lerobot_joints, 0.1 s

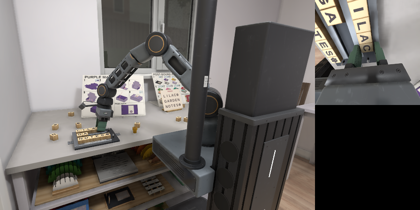R joints -45 38 98 15 37 -57, 400 379 776, -1 21 -98, 100 0 -1, 35. Torso joints 388. Base. Camera -453 525 1119, 85 -47 -26, -48 -88 3
{"j1.pos": -44.8, "j2.pos": 38.0, "j3.pos": 97.9, "j4.pos": 15.0, "j5.pos": 36.6, "j6.pos": -56.9, "grip.pos": 37, "t1.pos": 388.3, "forward.pos": 0.0, "left.pos": 0.0, "turn_left.pos": 0.0}

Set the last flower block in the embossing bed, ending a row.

{"j1.pos": -44.8, "j2.pos": 36.9, "j3.pos": 97.9, "j4.pos": 14.6, "j5.pos": 37.7, "j6.pos": -56.4, "grip.pos": 37, "t1.pos": 388.3, "forward.pos": 0.0, "left.pos": 0.0, "turn_left.pos": 0.0}
